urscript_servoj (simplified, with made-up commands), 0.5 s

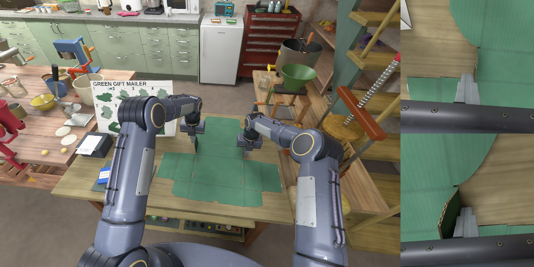R joints -4 72 9 53 -33 62 21, 634 -101 13, 0 0 -100, 6 -100 0, 0. L joints -8 60 -8 62 -16 61 15, 618 167 73, 0 0 -100, 6 -100 0, 0. Torso joints 526. Base. Head 11 47. Camera 53 16 740, 67 14 -73, 20 -98 0
right: servoj([-0.0745, 1.2568, 0.1550, 0.9257, -0.5687, 1.0859, 0.3662])
right: rq_move(255)
left: servoj([-0.1381, 1.0432, -0.1328, 1.0838, -0.2718, 1.0584, 0.2649])
left: rq_move(255)
set_torso([0.526])
set_base([0.000, 0.000, 0.0000])
set_head([0.2001, 0.8120])

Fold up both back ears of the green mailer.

right: servoj([-0.0739, 1.2560, 0.1558, 0.9272, -0.5681, 1.0840, 0.3662])
left: servoj([-0.1937, 1.1811, -0.1329, 1.0277, -0.2658, 1.0006, 0.3476])
left: rq_move(254)
